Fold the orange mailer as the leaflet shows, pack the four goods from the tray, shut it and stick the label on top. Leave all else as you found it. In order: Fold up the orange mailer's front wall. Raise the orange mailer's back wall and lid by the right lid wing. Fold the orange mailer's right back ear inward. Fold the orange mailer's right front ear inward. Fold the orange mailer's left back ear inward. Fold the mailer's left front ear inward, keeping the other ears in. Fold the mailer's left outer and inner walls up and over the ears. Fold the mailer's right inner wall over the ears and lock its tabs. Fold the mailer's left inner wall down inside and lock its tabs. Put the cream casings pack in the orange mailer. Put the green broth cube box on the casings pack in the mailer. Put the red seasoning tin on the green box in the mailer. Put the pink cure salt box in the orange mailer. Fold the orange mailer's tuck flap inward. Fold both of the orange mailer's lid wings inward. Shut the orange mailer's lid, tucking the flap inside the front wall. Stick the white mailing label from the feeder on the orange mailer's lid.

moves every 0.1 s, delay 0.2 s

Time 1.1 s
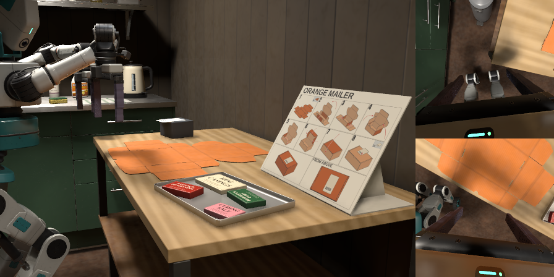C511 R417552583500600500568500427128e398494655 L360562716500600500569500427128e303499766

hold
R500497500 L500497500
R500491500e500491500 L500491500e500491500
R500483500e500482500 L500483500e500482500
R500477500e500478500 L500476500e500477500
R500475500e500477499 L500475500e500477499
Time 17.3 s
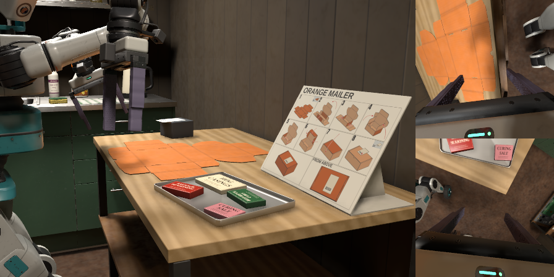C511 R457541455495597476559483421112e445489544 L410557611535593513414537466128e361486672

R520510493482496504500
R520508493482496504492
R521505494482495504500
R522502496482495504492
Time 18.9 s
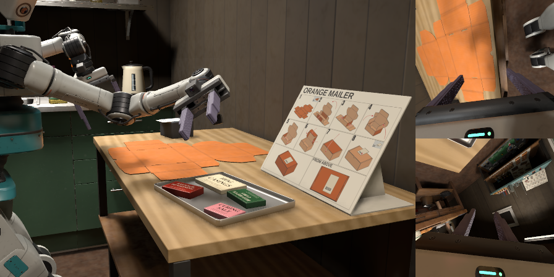C511 R496535457498521402584447487048e434542556 L410557611535593513414537466128e361486672

R526480520483494505500
R525480522483494505492
R525480525482494505500
R525480527482494505492
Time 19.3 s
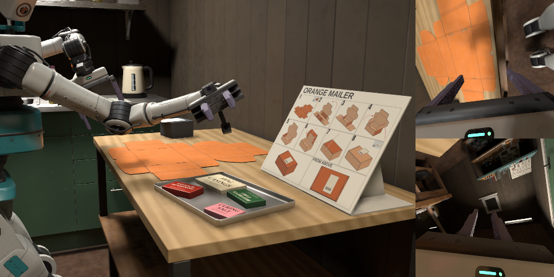C511 R507527466506495400588453508032e433547552 L410557611535593513414537466128e361486672

R525480529483494505500
R525480531483494505491
R525481532483494505500
R524482534483494505493
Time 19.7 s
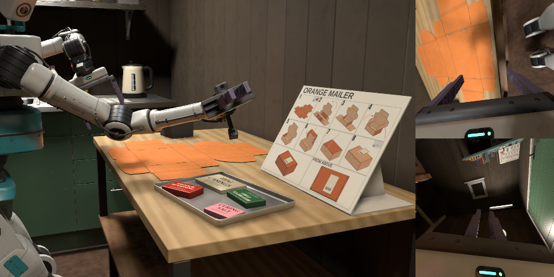C511 R518518478516470406590464526015e434550548 L410557611535593513414537466128e361486672

R523482536483494505500
R523483538482494506493
R522483539482494506500
R522485540483493506500
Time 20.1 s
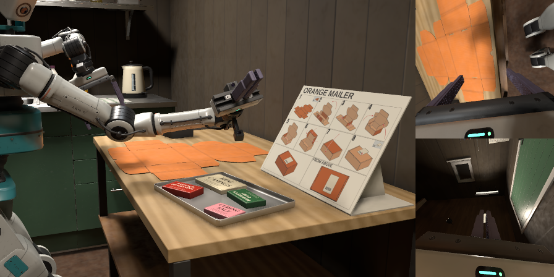C511 R529510494526448418589480541000e436549545 L410557611535593513414537466128e361486672

R521486541483493506500
R519488542483493506500
R518490544483493506500
R517491545483494506500
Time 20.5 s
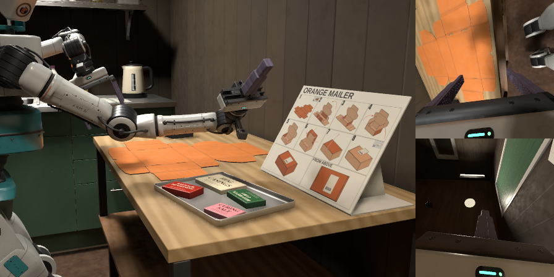C511 R538504512539433437585500552000e437548543 L410557611535593513414537466128e361486672

R515492545483494506500
R513494541484494506500
R508497526490496504500
R503499509
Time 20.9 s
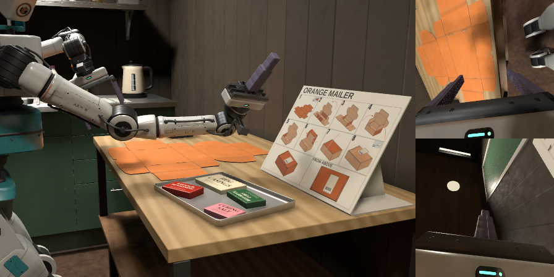C511 R544500531550424459579521557000e437549542 L410557611535593513414537466128e361486672

hold
R500500500500499500500
hold
hold
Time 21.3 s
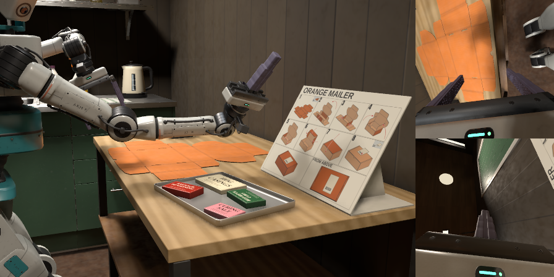C511 R545500534552423462578524558000e437549542 L410557611535593513414537466128e361486672

hold
hold
R500500499
hold
hold
R500500499
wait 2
R504499519493497503500
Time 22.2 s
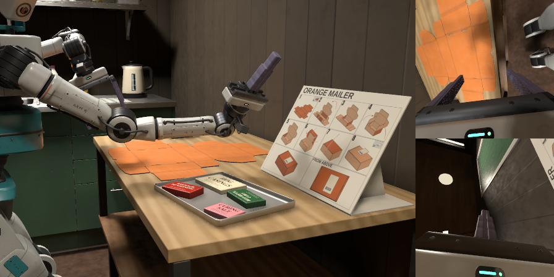C511 R545500533552423462578524558000e437550542 L410557611535593513414537466128e361486672

R509498539486495505500
R509500546483494506500
R508500545483493506500e494508501
R506503545483493507500e492510500
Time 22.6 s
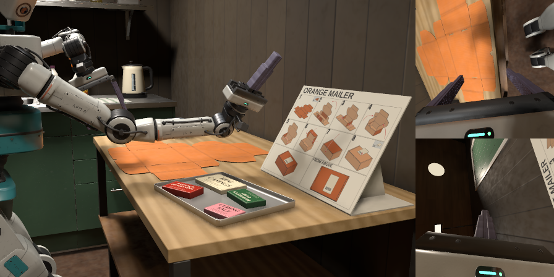C511 R548500546558422478573538557000e436551541 L410557611535593513414537466128e361486672

R505505545483493507500e493510497
R502507544483493506500
R501509542483493506500
R499510541483493507500
